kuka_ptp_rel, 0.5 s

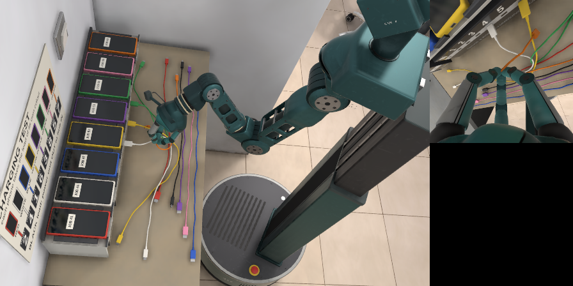R joints -12 11 131 35 -90 156, 450 177 113, 20 28 -94, -56 -75 -34, 0, tips 0 -8 154, 7 4 154, -4 3 154. Torso joints 663. Base. Camera 205 733 1228, 7 -49 -87, -89 -41 17

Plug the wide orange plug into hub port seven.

PTP_REL {A1 0.34, A2 1.78, A3 2.98, A4 1.01, A5 -2.41, A6 2.71}
